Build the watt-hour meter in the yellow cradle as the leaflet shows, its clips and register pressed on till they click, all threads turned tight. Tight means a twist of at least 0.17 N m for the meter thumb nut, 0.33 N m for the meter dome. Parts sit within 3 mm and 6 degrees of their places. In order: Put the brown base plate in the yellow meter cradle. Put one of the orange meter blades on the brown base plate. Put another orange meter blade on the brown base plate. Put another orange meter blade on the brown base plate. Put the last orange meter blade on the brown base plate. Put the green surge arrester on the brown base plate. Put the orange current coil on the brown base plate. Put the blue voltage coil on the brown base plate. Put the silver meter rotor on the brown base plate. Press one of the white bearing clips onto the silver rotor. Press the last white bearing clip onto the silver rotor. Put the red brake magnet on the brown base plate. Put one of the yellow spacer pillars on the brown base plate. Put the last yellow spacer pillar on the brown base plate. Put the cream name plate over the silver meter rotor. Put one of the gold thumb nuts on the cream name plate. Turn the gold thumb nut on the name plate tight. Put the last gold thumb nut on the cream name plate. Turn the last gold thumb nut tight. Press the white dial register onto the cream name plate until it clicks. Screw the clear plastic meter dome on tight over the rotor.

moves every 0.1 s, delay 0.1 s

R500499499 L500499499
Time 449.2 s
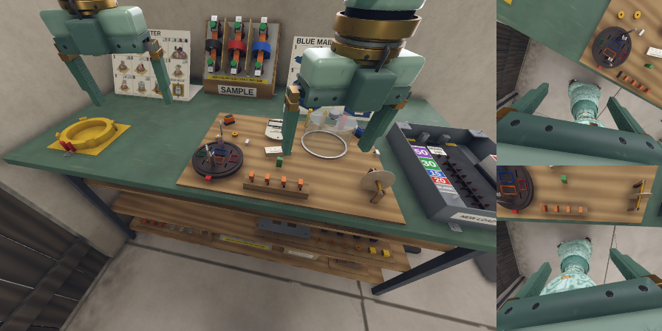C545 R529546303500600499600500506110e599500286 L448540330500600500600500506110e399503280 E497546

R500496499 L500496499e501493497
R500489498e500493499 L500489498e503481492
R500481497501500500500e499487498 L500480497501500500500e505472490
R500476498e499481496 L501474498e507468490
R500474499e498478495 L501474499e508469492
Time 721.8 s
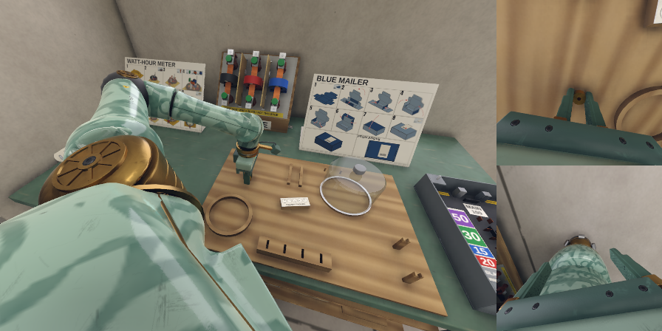C544 R554734188499600500485500401110e562610168 L499625360500600500474500403021e433542351 E558544

L494481503499496500500
L487474507500490500500
L475471514500480500500
L462472521500471500500
L453476524500464500500e468509475
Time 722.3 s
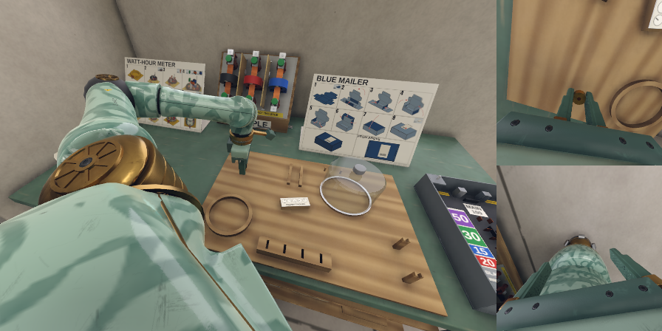C544 R554734188499600500485500401110e562610168 L493613364500600500491500400021e424543346 E558544

L447481524500460501500e470509474
L446486523499458501500e474506475
L445490521500457501500e477503476
L443491518500456501500e480500474
L443491514500456500500e481497476
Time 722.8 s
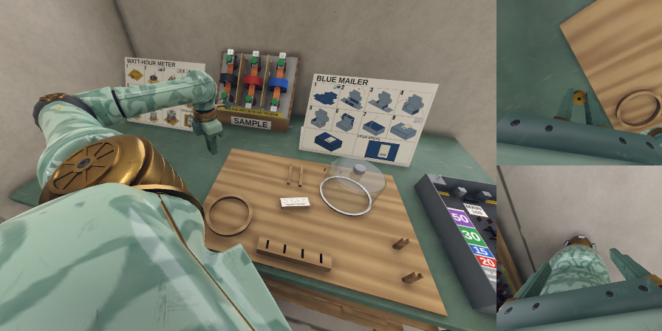C544 R554734188499600500485500401110e562610168 L465603376500600500562500421021e408547332 E558544

L444491511500456500500e484495478
L444491508500456501500e485494478
L445491504500457501500e487493479
L445491502500456501500e488489480
L446491499500457500500e489489480
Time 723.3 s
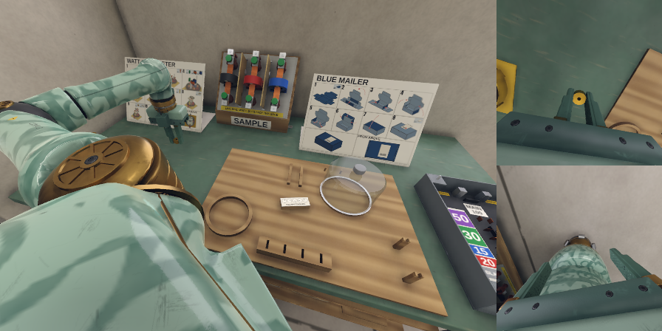C544 R554734188499600500485500401110e563610168 L434598382500600500600500494021e399544319 E558544

L445491495500457500500e490489480
L445492491500457501500e491488479
L446491489500457501500e492486479
L447491486500457500500e493486480
L446491483500457500500e494486480
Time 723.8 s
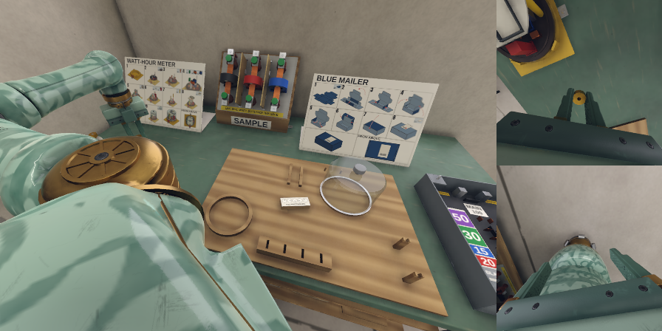C544 R554734188499600500485500401110e562610168 L404593379500600500571500570021e394538307 E558544

L446491480500457501500e496485480
L447491477500458501500e497486482
L446491473500457500500e497488482
L448492472500459500500e498489484
L454496473500463500500e499492488
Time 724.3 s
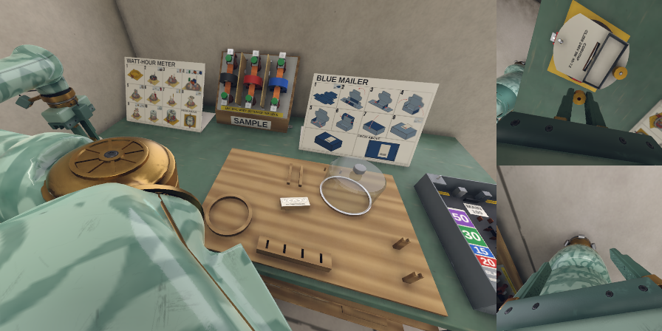C544 R554734188499600500485500401110e562610168 L374588367500600500495500600021e391530297 E558544

L463500477500471501500e499497491
L477503485500482501500
L490506493500491500500
L497504497
L499501499
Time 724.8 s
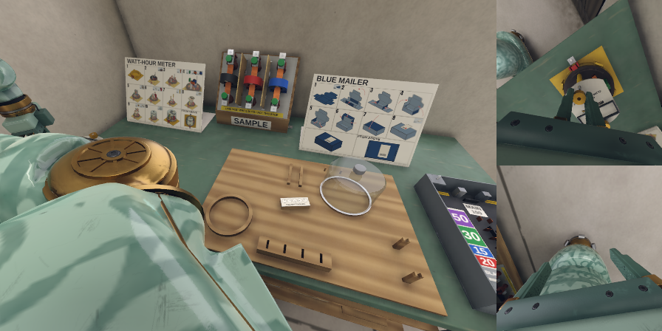C544 R554734188499600500485500401110e562610169 L357589357500600500450500586021e391529293 E558544

hold
hold
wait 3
L500501500500501501500
L499502500499502501500
L499504500
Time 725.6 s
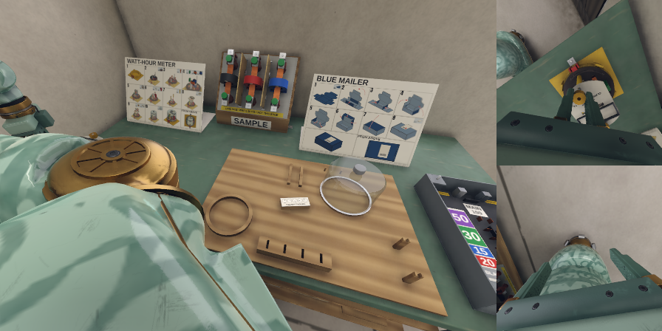C544 R554734188499600500485500401110e562610168 L356590357499600500450500587021e391529293 E558544

L499505501
L500505500
L500505500
L500503500
L500501500
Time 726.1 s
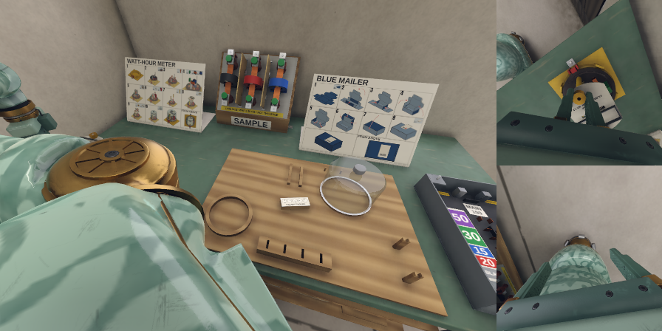C544 R554734188499600500485500401110e562610168 L356592357499600499451500587021e391531294 E558544

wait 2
L500500500
L500501500
L500503500
L500504500
hold
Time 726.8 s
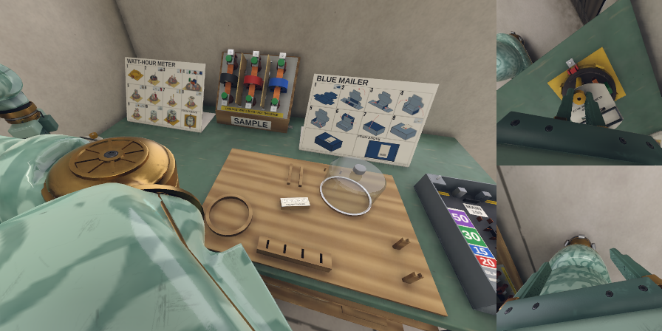C544 R554734188499600500485500401110e562610168 L356594357499600499451500587021e390531294 E558544

L500501500
hold
hold
L500500500500515500500
L500500500500531500500
L500500500500543500500
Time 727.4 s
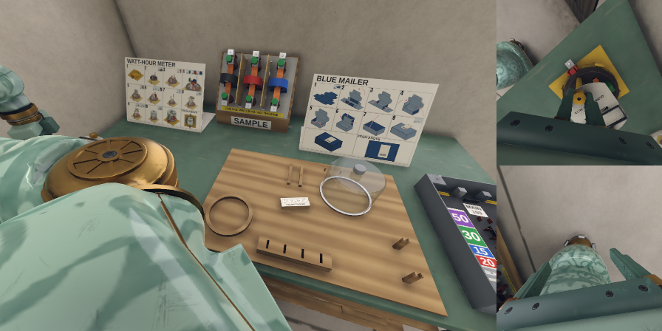C544 R554734188499600500485500401110e562610168 L356594357499600499466501594021e390532294 E558544

L500500500500551500500e499518498
L500500499500555500500
L500500499500555500500
L500500499499554500500
L500500499499555500500e501517502
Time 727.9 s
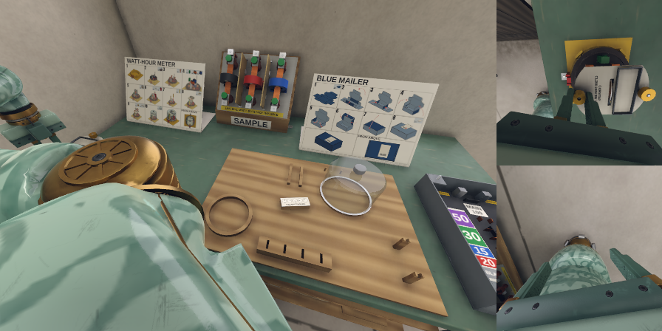C544 R554734188499600500485500401110e563610168 L356594357499600500560501580021e390540293 E558544

L500500499499555500500
L499500499499555500500
L499500499499555500500e503516503
L499500499499555501500
L499500499499555500500
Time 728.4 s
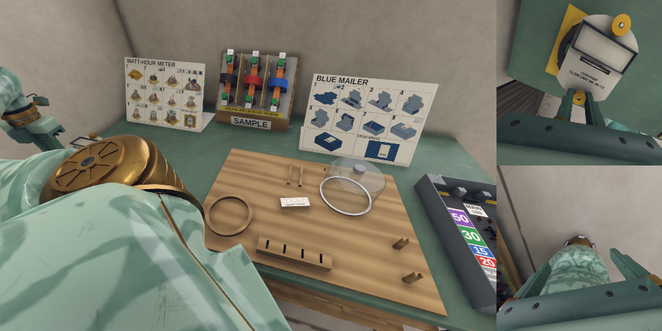C544 R554734188499600500485500401110e562610168 L356594357499600499599501487021e391549294 E558544

L499500499499555500500
L498500499500554501500e503515505
L498500499500555500500
L498500500499555501500
L498500500500556501500e504512507
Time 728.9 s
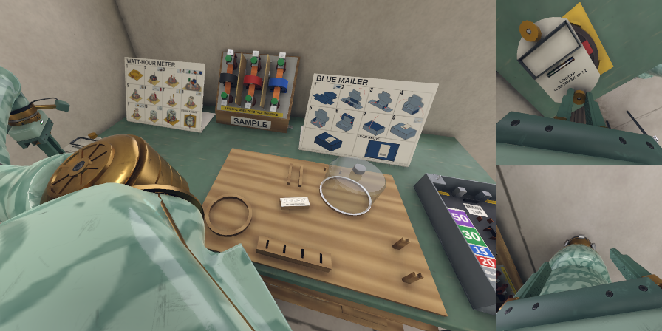C544 R553734188499600500485500401110e562610168 L356594357499600499537500407021e392556296 E558544

L498500500500555500500
L498500500499555501500e506513509
L498500500500555501500
L498500501500555500500
L498500501499555501500e503504504
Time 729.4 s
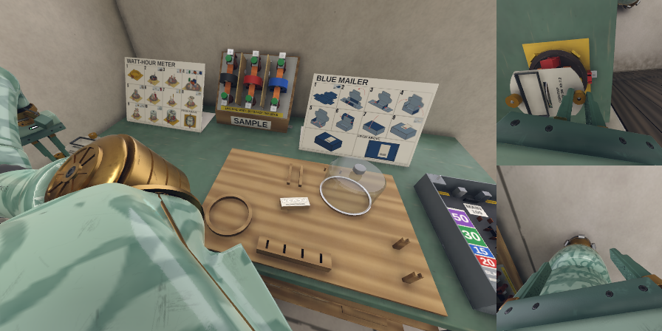C544 R553734188499600500485500401110e562610168 L356594357499600500437499423021e395563300 E558544

L498500501500554501500e500500500
L498500501500547500500
L498500501500536500500
L499500501500520501500
L499500501500506501500
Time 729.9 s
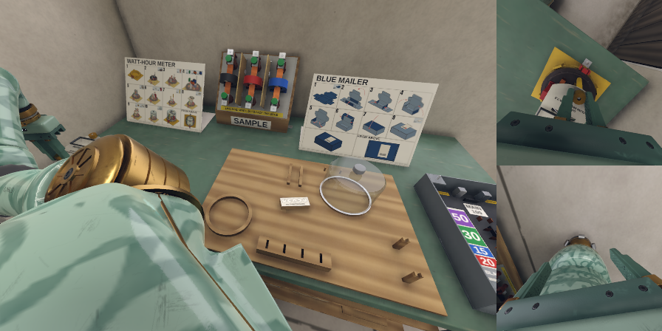C544 R553734188499600500485500401110e562610168 L356594357499600499400499496021e396564302 E558544

hold
hold
L499500501500499500510
L499500501500499500509
hold
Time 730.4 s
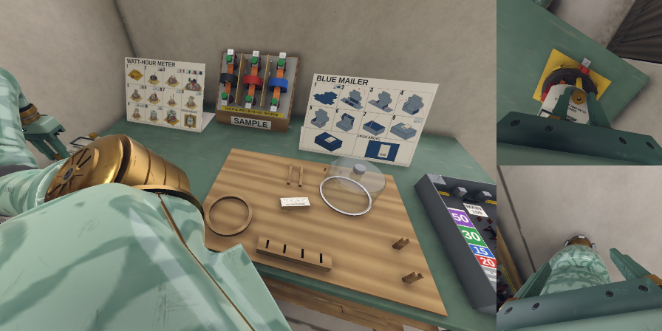C544 R554734188499600500485500401110e562610168 L356594357499600499400499498031e396564302 E558544

L500499500500500501500
L500499500500492501500
L500499500500477500500
L500499499500461500500
L500499499501450500500e495491492
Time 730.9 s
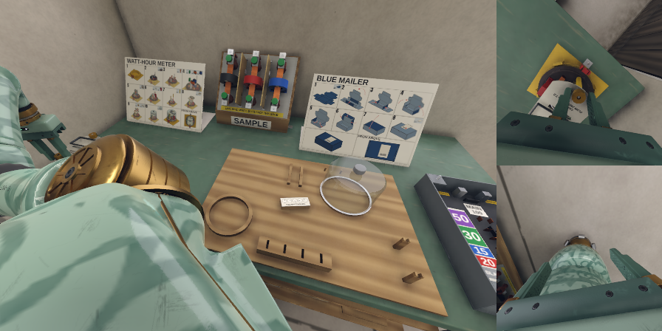C544 R554734188499600500485500401110e562610168 L356594357499600499403499474030e395563301 E558544

L500499500501444500500
L500500500501442500500
L500500500500441500500e496489493
L500499500500441500500
L501499500501442500500
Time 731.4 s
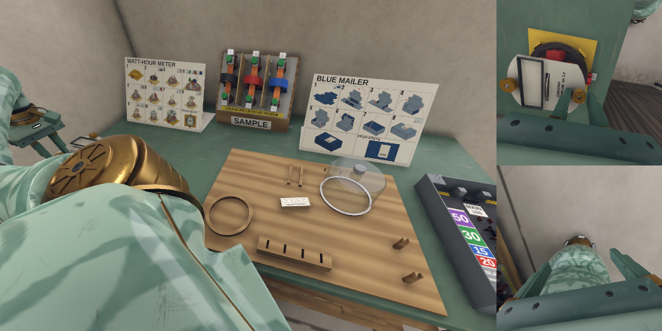C544 R554734188499600500485500401110e562610168 L356594357499600499478499402030e393557297 E558544

L500499500501442500500e497488493
L500500500501442500500
L500500500500442500500
L500499500500442500500
L500499500501442500500e498487498
